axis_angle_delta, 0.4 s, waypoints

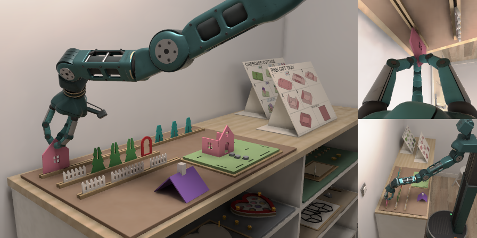R 722 162 905, 34 26 -91, -40 91 11, 1, tips 0 -7 151, 11 6 152, -6 3 152. Base. Camera -107 744 1193, 56 -80 -23, -82 -57 -1

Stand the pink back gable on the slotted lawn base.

position: 0.0 -0.1 1.1; rotation: 0.22 -0.97 -0.14 0.1; gripper: 0.4; thumb: 0.0 1.4 -0.8; index: -1.9 -1.2 -1.3; middle: 1.7 -1.0 -1.3
base: 0.0 0.0 0.0
